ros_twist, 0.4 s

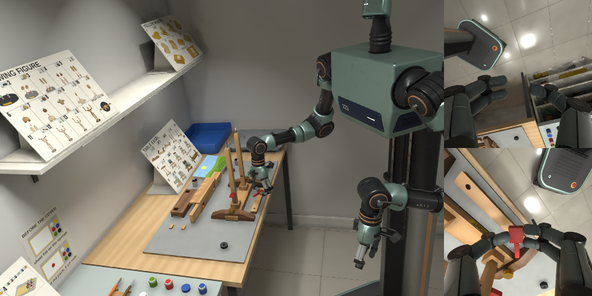R 380 -346 83, 3 3 -100, -33 94 2, 18, tips 0 -20 129, 12 15 130, -12 14 131. L 305 280 178, 7 -4 -100, 83 55 3, 32, tips 0 25 130, 12 -24 131, -12 -24 131. Base. Camera 843 981 992, -21 -88 -42, -94 30 -15

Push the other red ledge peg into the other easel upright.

right_twist: {linear: {x: -0.149, y: -0.170, z: 0.031}, angular: {x: 0.00, y: 0.01, z: 0.40}}
right_gripper: {position: 0.003}
right_thumb: {thumb_x: 0.000, thumb_y: 0.000, thumb_z: 0.000}
right_index: {index_x: 0.000, index_y: 0.000, index_z: 0.000}
right_middle: {middle_x: 0.000, middle_y: 0.000, middle_z: 0.000}
left_twist: {linear: {x: 0.000, y: -0.001, z: 0.000}, angular: {x: 0.00, y: 0.00, z: 0.00}}
left_gripper: {position: 0.032}
left_thumb: {thumb_x: 0.000, thumb_y: 0.000, thumb_z: 0.000}
left_index: {index_x: 0.000, index_y: 0.000, index_z: 0.000}
left_middle: {middle_x: 0.000, middle_y: 0.000, middle_z: 0.000}
cmd_vel: {linear: {x: 0.000, y: 0.000}, angular: {z: 0.000}}
